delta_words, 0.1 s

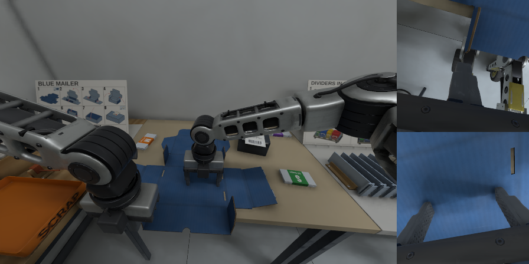R 15 387 280, 0 100 1, 100 0 -5, 90. L -140 329 131, -7 100 0, 100 7 -5, 0. Base. Camera 402, 0 55 83, 100 0 0

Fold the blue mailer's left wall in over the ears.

R down 12 tipaway 0 open 1 L right 1 down 33 away 2 tipaway 1 tipleft 5 B500500500
